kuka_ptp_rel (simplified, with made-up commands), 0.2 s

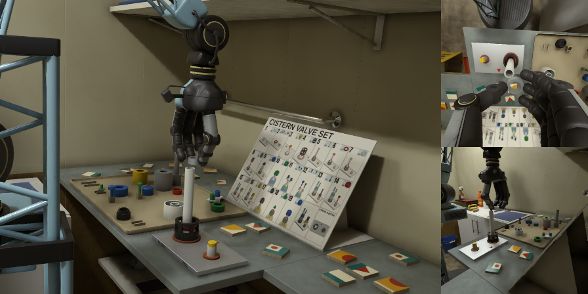R joints 42 10 -38 120 9 53 -93, 188 -487 216, 2 1 -100, 99 15 2, 30, tips 0 -26 175, 30 20 177, 0 27 179, -30 20 177. Torso joints 500. Base. Camera -818 -86 447, 89 -41 -19, -40 -91 6

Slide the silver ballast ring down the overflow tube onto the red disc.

PTP_REL {A1 0.34, A2 -1.02, A3 -0.25, A4 1.27, A5 0.14, A6 -0.52, A7 -0.33}
GRIP(15.7)
